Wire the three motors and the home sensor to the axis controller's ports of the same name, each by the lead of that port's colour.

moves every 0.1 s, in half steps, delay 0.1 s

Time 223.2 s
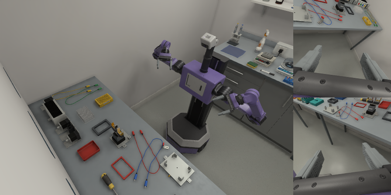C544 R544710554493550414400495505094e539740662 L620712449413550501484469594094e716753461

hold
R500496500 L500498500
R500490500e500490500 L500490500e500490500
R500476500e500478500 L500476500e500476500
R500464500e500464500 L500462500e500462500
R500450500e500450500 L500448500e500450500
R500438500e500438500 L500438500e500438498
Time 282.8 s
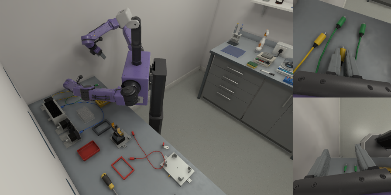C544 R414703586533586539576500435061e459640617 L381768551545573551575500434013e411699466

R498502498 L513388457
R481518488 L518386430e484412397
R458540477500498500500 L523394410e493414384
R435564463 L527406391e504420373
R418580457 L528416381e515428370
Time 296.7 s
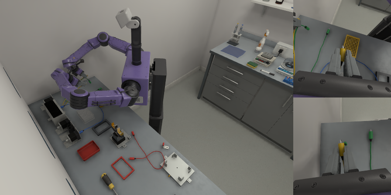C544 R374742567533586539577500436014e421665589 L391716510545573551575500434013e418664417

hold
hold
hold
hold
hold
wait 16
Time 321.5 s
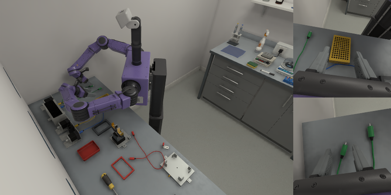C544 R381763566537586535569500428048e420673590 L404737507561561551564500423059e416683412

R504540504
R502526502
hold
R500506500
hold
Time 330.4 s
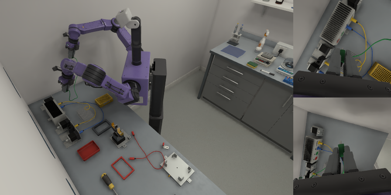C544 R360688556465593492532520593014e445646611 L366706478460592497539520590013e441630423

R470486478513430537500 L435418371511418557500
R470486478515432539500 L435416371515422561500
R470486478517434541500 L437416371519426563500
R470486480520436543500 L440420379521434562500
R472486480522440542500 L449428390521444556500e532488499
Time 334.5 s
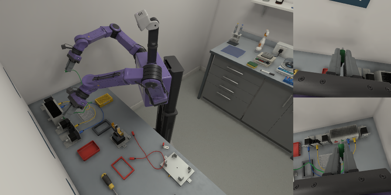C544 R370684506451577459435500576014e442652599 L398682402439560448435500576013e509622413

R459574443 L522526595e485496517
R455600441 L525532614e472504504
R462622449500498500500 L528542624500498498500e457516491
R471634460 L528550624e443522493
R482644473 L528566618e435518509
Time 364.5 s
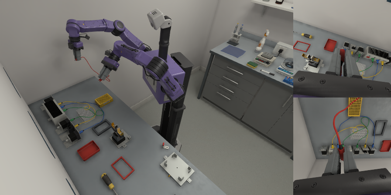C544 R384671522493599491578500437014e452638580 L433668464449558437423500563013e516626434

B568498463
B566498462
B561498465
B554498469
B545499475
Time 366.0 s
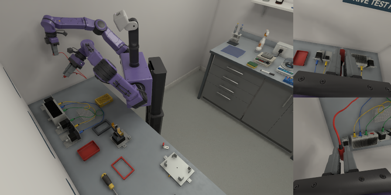C544 R343671537491599492565500424014e419638582 L382668472439559447435500576013e455626427

hold
hold
hold
hold
hold
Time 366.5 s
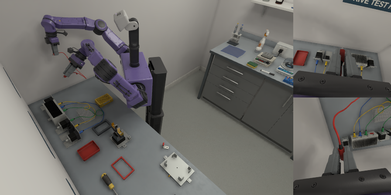C544 R344671537491599492565500424014e419638582 L382668472438558447435500576013e455626427

hold
hold
hold
hold
hold
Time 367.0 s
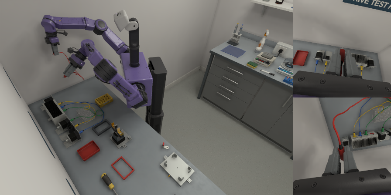C544 R344670537491599492565500424014e419638582 L382667472438558447435500576013e455626427

hold
hold
hold
hold
hold
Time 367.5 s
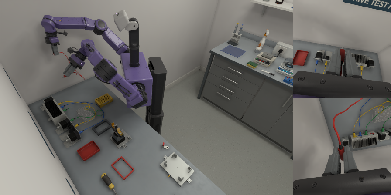C544 R344670537491599492565500424014e419638582 L382667472438558447435500576013e455626427

hold
R484520479 L479518516
R468544458 L459538533
R455578441 L440570547498500502500
R449606440 L432598552
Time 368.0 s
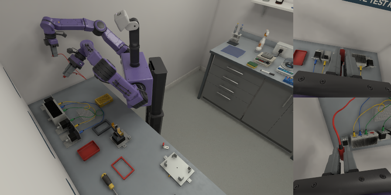C544 R342674534491599492565500424014e417639580 L379670474439558447435500576013e453627429

R456628449 L439620545496500504500
R469640462 L455634536
R484646475 L474642524
R493650485 L485648515498502504500
R497652490500500500500 L493650509
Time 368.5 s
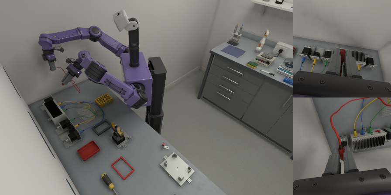C544 R334699525491599493565500424014e409649576 L369694481438556445434500575013e440636439

R498654494 L494652504498500502500
R498654496 L494652502498500502500
R496652496 L496652502498500502500
R496652494 L494650500498500504500
R491652491 L492648497
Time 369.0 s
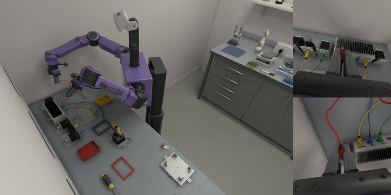C544 R334728524492599493565500424014e404660580 L367723482437554445434500575013e430650444

R487650485 L487646489498500502500
R480644482 L481640486
R478626478 L478624480
R478602478 L478600480
R483564483 L485566485
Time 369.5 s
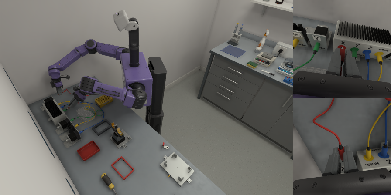C544 R330756521492599493565500424014e399674575 L364750480436553444434500575013e423667449

R491532491
hold
R500502500
hold
hold
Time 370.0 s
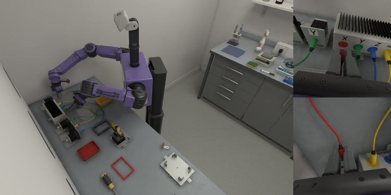C544 R329762520491599493565500424014e398680571 L363756479436553444434500575013e421674449

L494506495
L487512489
L483518487
L481520486498500502500
L481516486e498512504
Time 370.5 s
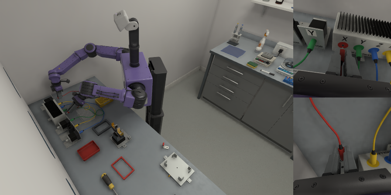C544 R329762520491599493565500424014e398680571 L361758478436553444434500575013e421675449

L481510484
L481502484
L480500482
L480498482
L478498480
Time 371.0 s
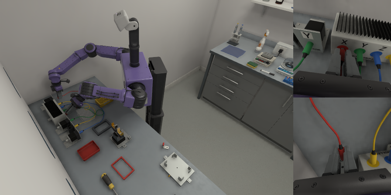C544 R329762520491599492565500424014e398680571 L358759475436552444434500575013e421676448

L478498480
hold
hold
hold
R498502496 L495498492
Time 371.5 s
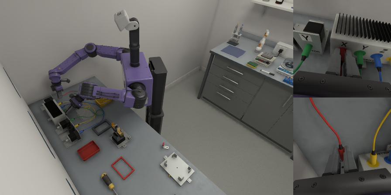C544 R329762520491599492565500424014e398680571 L357759474436553444434501576013e421677447

L502498500
hold
R500500500 L502498502
hold
hold
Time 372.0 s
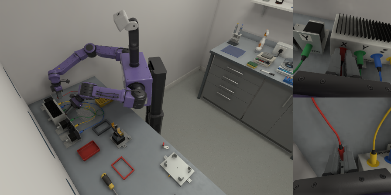C544 R329762519492599493565500424014e397680570 L357759474436552444434500576013e421676448

hold
hold
R492500497 L502498500500498500523
R484498495502500500500
R475500492
R473500492 L502496500500500500500
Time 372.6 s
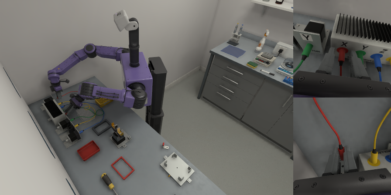C544 R327762519492599493565500424014e397681570 L357759474436552443434500575036e421677448

R475500488 L506482503
R477500486 L511460509
R479498484 L519430514
R481500484 L529408516
R479498484 L541390511
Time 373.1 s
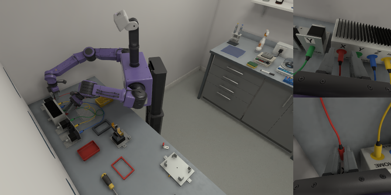C544 R323762517492599494565500424014e397684562 L359753476436552444434500575036e421673447

R478500482 L550386504
R479500484 L566390495
R481500484 L579402487
L587416483
L583430483
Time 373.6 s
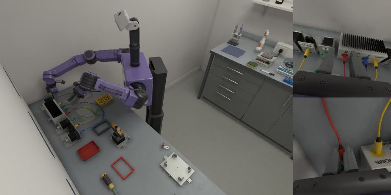C544 R322762516493600494565500424014e397687556 L371732477435552444434500576036e426656443

L559454485
hold
hold
hold
hold
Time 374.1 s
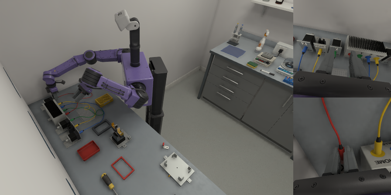C544 R322762516493600494565500424014e397687556 L381724475436552444434500575036e431647439

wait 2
R487500489 L494504497
L492504495
L489506493
L487506493
L489506493
hold
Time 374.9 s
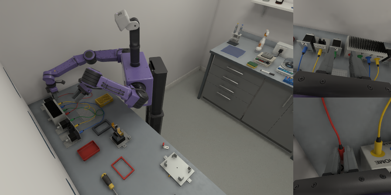C544 R322762516493600494565500424014e397687556 L380724475436552443434500575036e431647439

hold
hold
R491500493
R496500496
R500500500
R504500502
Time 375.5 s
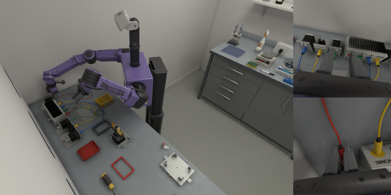C544 R322762516493600494565500424014e397687557 L379725474436552443434500575036e431647439

R504498502
hold
R504498502
R504498502 L502498502
hold
R504498504
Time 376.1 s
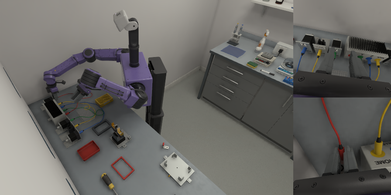C544 R322762516491599493565501424014e397685560 L379725474436552443434500575036e431647439

hold
R502498502500500500500 B500500500
hold
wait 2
R502498502500500500522
hold
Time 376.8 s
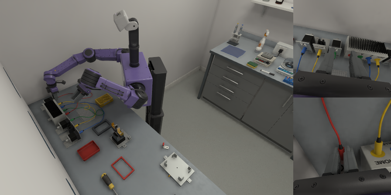C544 R322762516491599493565501424014e397685560 L379725474436552443434500575036e431647439

hold
hold
hold
hold
R500498500
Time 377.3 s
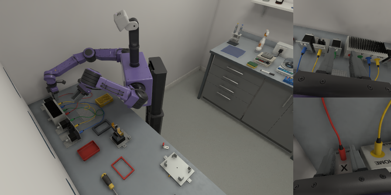C544 R322762516491599493565501424036e397685561 L379725474436552443434500575036e431647439

R506480505
R513458511500500498500
R519422516
R524392520
R526368520
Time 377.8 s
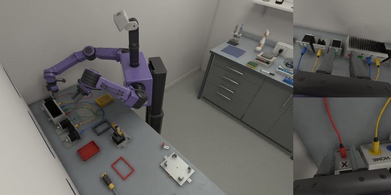C544 R323757517492599493566500424036e397681564 L379725474436552443434500575036e431647439

R524356520
R524350518
R519348516
R517352515
R517364513
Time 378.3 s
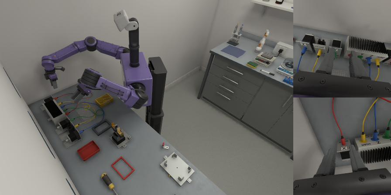C544 R327731521491599493565500424036e400665572 L379725474436552443434500575036e431647439

R513398509
R508440505
hold
hold
hold
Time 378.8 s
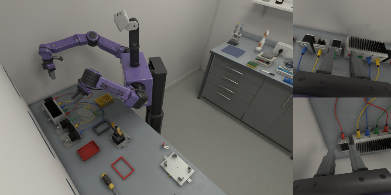C544 R329712523492599493565500424036e404657573 L379725474436552443434500575036e431647439

hold
hold
hold
hold
hold
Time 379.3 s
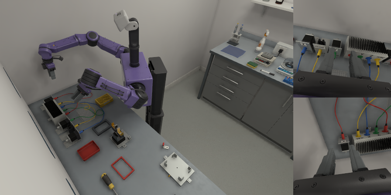C544 R329712523492599493565500424036e404657573 L379725474436552443434500575036e431647439

hold
hold
hold
hold
hold
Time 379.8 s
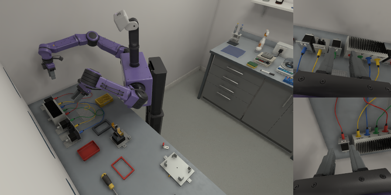C544 R329712523492599493565500424036e404657573 L379725474436552443434500575036e431647439

done
